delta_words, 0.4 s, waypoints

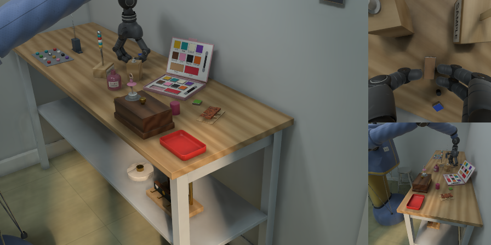R -241 688 1785, -1 100 1, -91 -1 42, 29, tips 0 -27 159, 15 25 161, -15 25 160. Base. Camera 717, -1 49 87, 100 3 0

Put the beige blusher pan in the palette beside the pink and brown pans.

R right 2 down 18 near 1 tipaway 0 close 6t500506500i500495500m500495500 B500500500
